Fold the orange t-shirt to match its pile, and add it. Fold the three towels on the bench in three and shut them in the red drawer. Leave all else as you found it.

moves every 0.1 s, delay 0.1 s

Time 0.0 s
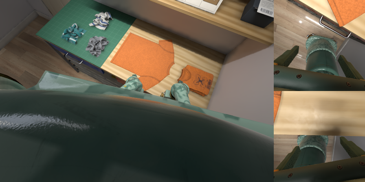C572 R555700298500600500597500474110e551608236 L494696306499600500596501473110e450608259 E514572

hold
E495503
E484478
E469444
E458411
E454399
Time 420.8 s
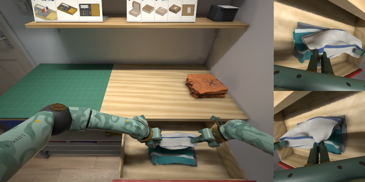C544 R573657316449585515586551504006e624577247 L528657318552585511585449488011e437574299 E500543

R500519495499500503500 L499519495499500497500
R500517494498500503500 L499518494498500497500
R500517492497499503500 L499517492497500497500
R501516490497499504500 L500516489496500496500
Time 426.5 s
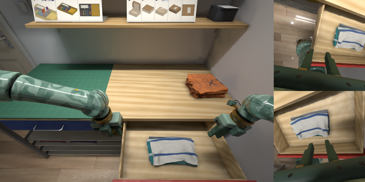C544 R585627310472596501596528497032e631559246 L475624313521598499598479498032e401538298 E500543

hold
hold
L500500500
R500500499500500499496
R499501493501499499500
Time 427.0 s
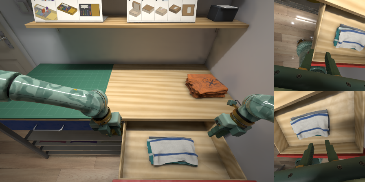C544 R585627310472596501596528497032e632559246 L475624313521598499598479498032e401537298 E500543

R499503485503499500496
R499506476505500500496
R498508471506500500496
R496510468507500500496
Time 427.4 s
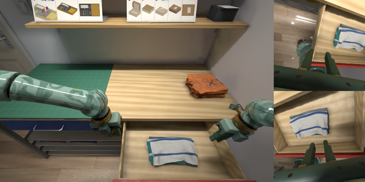C544 R585628305473596504596527499024e633555241 L475624313521598499598479498032e401537298 E500543

R495510469507500500496
R494511469506500500496
R494512470506500500496
R494512471506500500496
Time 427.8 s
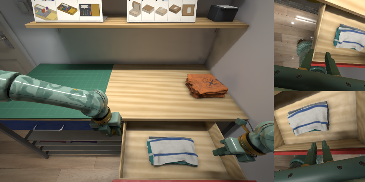C544 R583633292473595514596527502016e636546233 L475624313521598499598479498032e401537298 E500543

R493513471506500499496
R493514471507500499497
R492514472508500499497
R491514470509500499500
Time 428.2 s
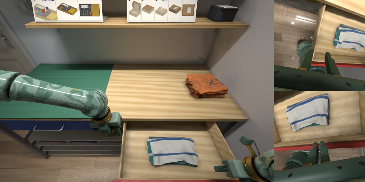C544 R579639279474594523597526504007e636541229 L475624313521598499598479498032e401537298 E500543

R490515469509500499497
R488516472509500498500
R487518477510500498500
R486520487510501498500
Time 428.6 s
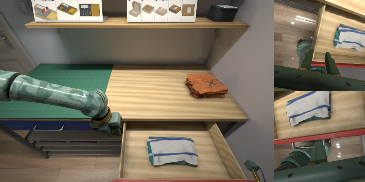C543 R575646266476591535597523507000e636545228 L475624313521598499598479498032e401537298 E500543

R486522495509501498500
R488523500508501498500
R490522501507501498500
R492518501506501498500
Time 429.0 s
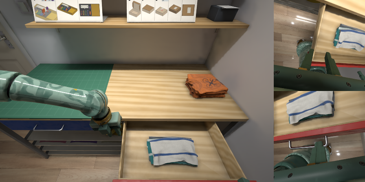C544 R569655263479586547598520509000e634559227 L475624313521598499598479498032e401537298 E500543

R494512501504501499500
R497506500502500499500
hold
R500500500
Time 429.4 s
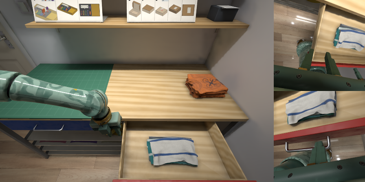C544 R566660264481583553598517509000e631567226 L475624313521598499598479498032e401537298 E500543

hold
hold
R500500504
R499500510502501500500
R498500517503501499500
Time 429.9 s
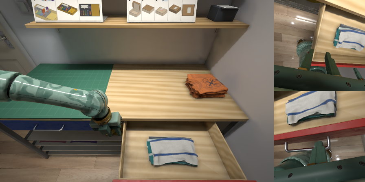C544 R566661264481583552598517509000e631568227 L475624313521598499598479498032e401537298 E500543

R498500521504501499500
R498499522504501499500e497506508
R498499525505501499500
R497500526505500499500
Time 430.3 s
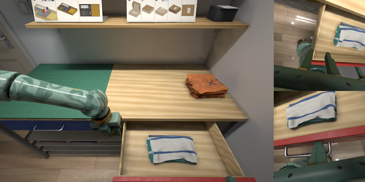C543 R566661272483581557599515508000e630570229 L475624313521598499598479498032e401537298 E500543

R497500525505500500500
R497500525504501500500
R497500524504501499500
R498499525505500499500
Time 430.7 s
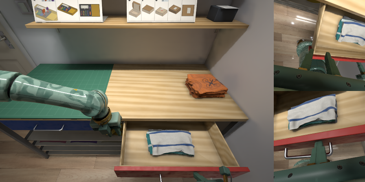C543 R565661282484577562599514508000e628574231 L475624313521598499598479498032e401538298 E500543

R498499524505500499500
R497499524504501499500
R497500525504501499500
R497500525505501499500
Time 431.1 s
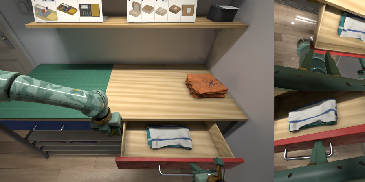C543 R564661292487574566599511507000e626577234 L475624313521598499598479498032e401537298 E500543

R497500524505501499500e494508510
R497499524504501499500
R497500524504501499500
R497500523504501499500
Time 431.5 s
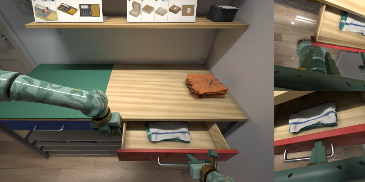C543 R564661302489570571599509506000e623581238 L475624313521598499598479498032e401537298 E500543

R497500523504501499500
R498500524504501499500
R498500524504501499500
R498500523504501499500
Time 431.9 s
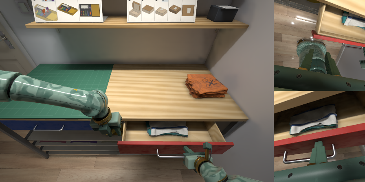C543 R563662313492565575600507505000e619586241 L475624313521598499598479498032e401537298 E500543

R499500523504501499500
R499499523503501499500e493505512
R500499523503501499500e494503513
R500500524503501500500
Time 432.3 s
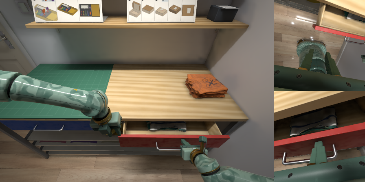C543 R563662321494562578600505504000e617588245 L475624313521598499598479498032e401537298 E500543

R500500523503501499500
R500500522
R500500522502501499500
R501500521503501500500
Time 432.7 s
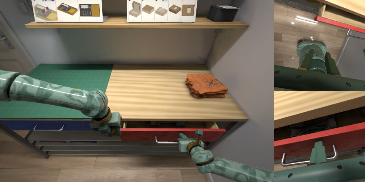C543 R563662331495559581600504503000e614590249 L475624313521598499598479498032e401537298 E500543

R501499518
R501499514501501499500
R501499510501501499500
hold
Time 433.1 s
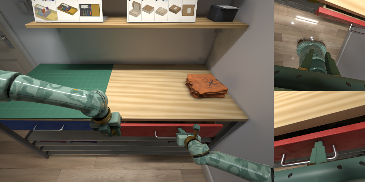C543 R563662338497557582600503502000e611592252 L475624313521598499598479498032e401537298 E500543

R500499502
hold
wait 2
R500500503
R500500505
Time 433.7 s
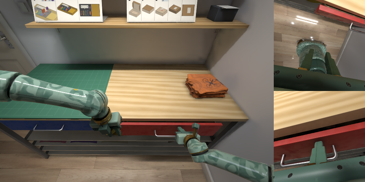C544 R563662340497557582600503501000e610592253 L475624313521598499598479498032e401537298 E500543

R501500506501500500500
R501499506
R501499506e499498506
R501499506
